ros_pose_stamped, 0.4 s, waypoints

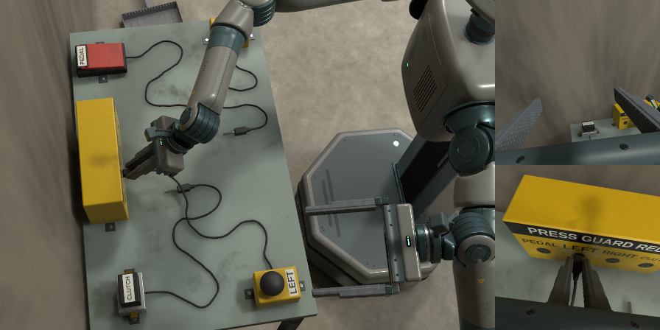R 818 106 62, 63 3 -78, 4 -100 0, 17. L 494 461 465, 98 -8 -19, -6 -100 8, 128. Base. Camera 718 761 1539, -11 -40 -91, -99 12 7
right_pose: {position: {x: 0.8180, y: 0.1060, z: 0.0619}, orientation: {x: -0.943, y: -0.021, z: -0.332, w: 0.007}}
right_gripper: {position: 0.0167}
left_pose: {position: {x: 0.4941, y: 0.4614, z: 0.4652}, orientation: {x: 0.771, y: -0.001, z: 0.635, w: 0.050}}
left_gripper: {position: 0.1280}
base: {forward: 0.0000, left: 0.0000, turn_left: 0.000}

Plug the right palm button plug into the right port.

right_pose: {position: {x: 0.8060, y: 0.1053, z: 0.0774}, orientation: {x: -0.943, y: -0.021, z: -0.333, w: 0.009}}
right_gripper: {position: 0.0388}
left_pose: {position: {x: 0.4937, y: 0.4613, z: 0.4654}, orientation: {x: 0.771, y: -0.002, z: 0.635, w: 0.049}}
base: {forward: -0.0001, left: 0.0000, turn_left: 0.000}
